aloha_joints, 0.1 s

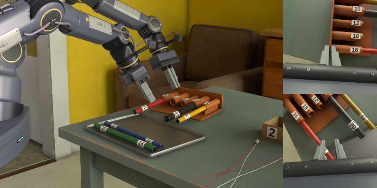R joints -53 82 14 46 -49 49 49, 462 376 849, 42 28 -87, 53 -85 -2, 22. L joints 58 42 19 65 2 51 -76, 514 582 840, 45 -19 -87, -40 -92 0, 5. Torso joints 456. Camera 736 -1012 1236, -20 94 -26, 98 21 0
[1.013, 0.732, 0.338, 1.132, 0.034, 0.882, -1.319, 0.04, -0.920, 1.439, 0.248, 0.798, -0.857, 0.853, 0.862, 0.20, 0.456]

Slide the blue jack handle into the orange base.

[1.011, 0.735, 0.337, 1.134, 0.033, 0.883, -1.317, 0.00, -0.968, 1.396, 0.158, 0.863, -0.836, 0.944, 1.115, 0.20, 0.455]
